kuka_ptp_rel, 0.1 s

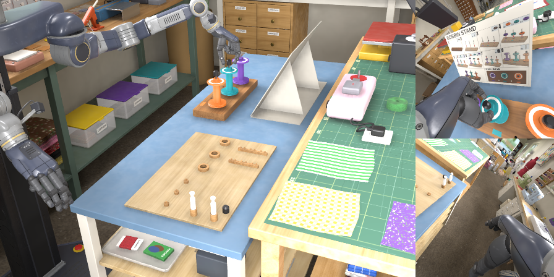R joints 43 49 -34 118 35 -115 18, 457 -257 173, 0 0 -100, 100 0 0, 96, tips 15 -12 123, 21 106 124, 4 106 125, -13 107 122, -28 104 102. L joints 92 84 -64 56 75 -73 8, 392 710 170, 7 -17 -98, -71 -70 7, 17, tips 15 -24 125, 15 -69 126, 6 -44 70, -10 -40 64, -21 -39 57. Torso joints 527. Base. Camera 1282 -827 808, -48 73 -48, 85 53 -5

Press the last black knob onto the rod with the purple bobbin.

L: PTP_REL {A1 -0.13, A2 0.20, A3 0.09, A4 -0.04, A5 0.03, A6 -0.16, A7 0.12}
L: GRIP(17.4)
L: SET_middle({middle_x 0.0, middle_y 0.9, middle_z 1.7})
L: SET_ring({ring_x 0.0, ring_y -0.6, ring_z 1.2})
L: SET_little({little_x 0.4, little_y 0.9, little_z 1.6})
